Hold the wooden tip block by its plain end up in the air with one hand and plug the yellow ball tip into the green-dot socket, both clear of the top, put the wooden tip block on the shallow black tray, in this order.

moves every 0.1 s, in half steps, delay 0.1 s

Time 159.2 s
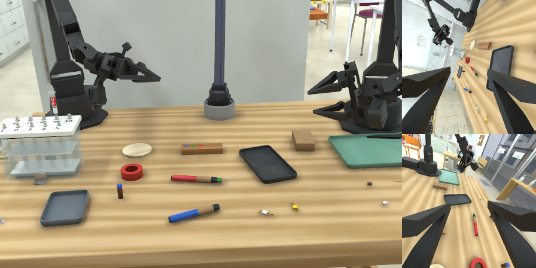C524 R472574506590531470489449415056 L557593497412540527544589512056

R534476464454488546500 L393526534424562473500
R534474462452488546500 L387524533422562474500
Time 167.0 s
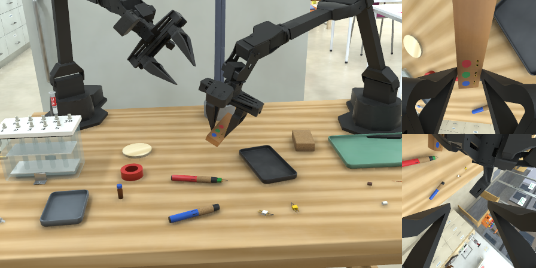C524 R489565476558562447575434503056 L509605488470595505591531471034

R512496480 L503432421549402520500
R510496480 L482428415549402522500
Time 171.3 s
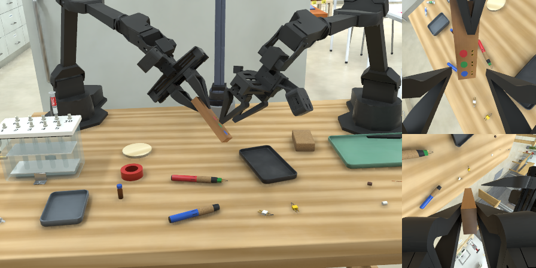C524 R500582467557563448576436507015 L515588459453588503559529575052

L581528481450540451500
L573536484449544449500
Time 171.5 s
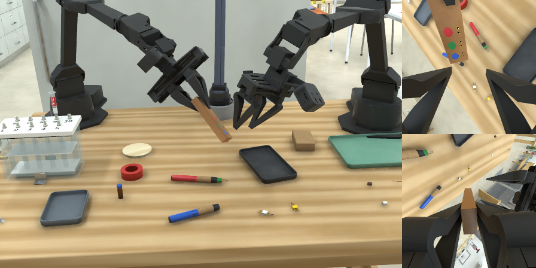C524 R500582467557563448576436507015 L522593457466594496571528565052

L569538483447544451500
L571538481445544450500
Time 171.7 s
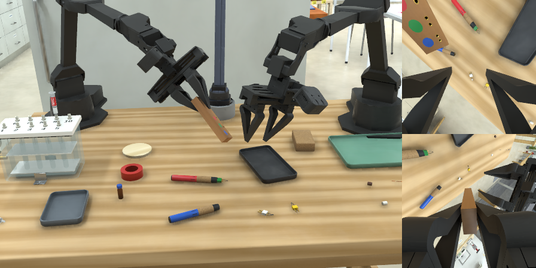C524 R500582467557563448576436507015 L528599456481597488583523551052

L576542478445544450492
L579548473447544451500
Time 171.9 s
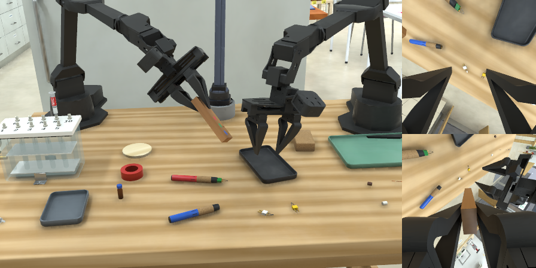C524 R500582467557563448576436507015 L534606454493597476591515538052

L567552469454538456479
L550550465467528471500
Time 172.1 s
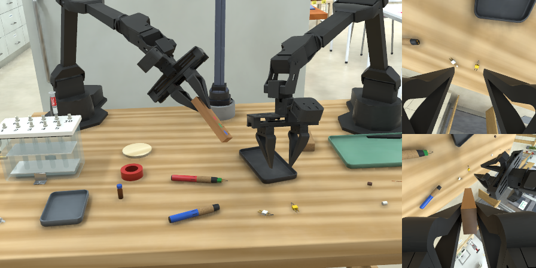C524 R500582467557563448576436507015 L541613452504593464597505525035

L529542467479518484493
L513538474
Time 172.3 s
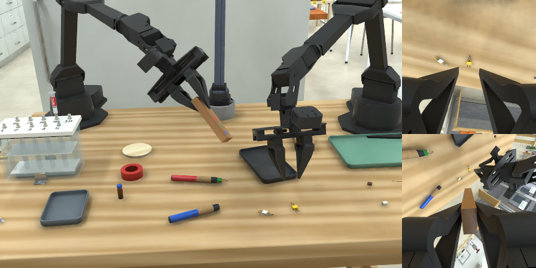C524 R500582467557563448576436507015 L544616450507590458598501519028

L508532479
hold
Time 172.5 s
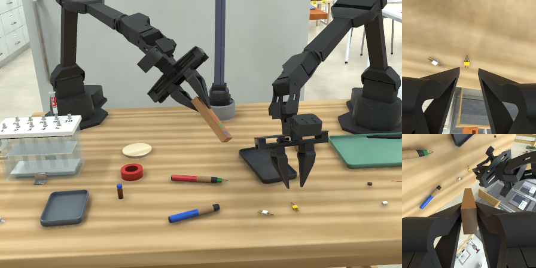C524 R500582467557563448576436507015 L545620449508590457598500518028

L502502490498500500500
hold
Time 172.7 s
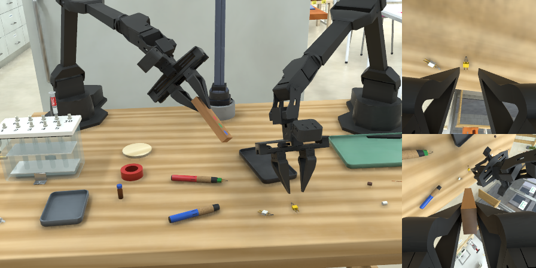C524 R500582467557563448576436507015 L545621448508590457598499517028

hold
hold
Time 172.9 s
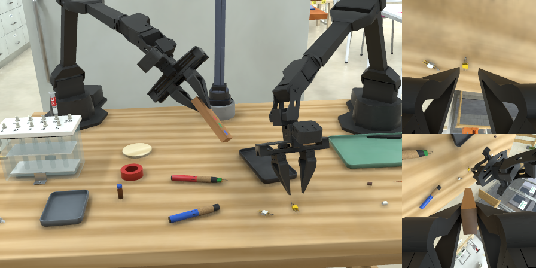C524 R500582466557563448576436507015 L545622448509590457598499517028

hold
L489500482496498501500
L483512472495498503500
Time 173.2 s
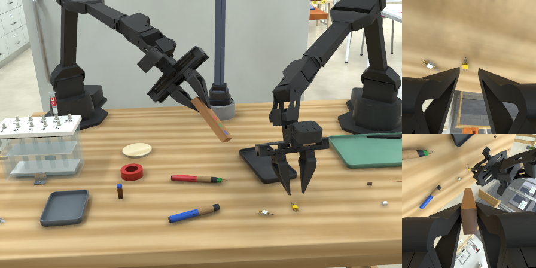C524 R500582466557563448576436507015 L545622448509590457598499517028

L483518470
L489512473495498503500
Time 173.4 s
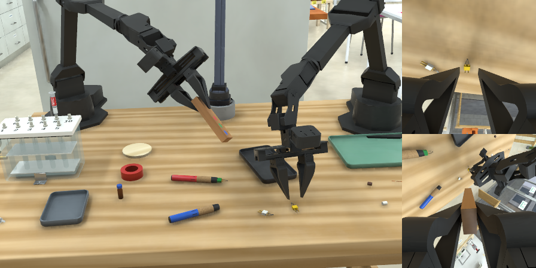C524 R500582466557563448576436507015 L544625447509590457598499518028

L493504476
L494498480
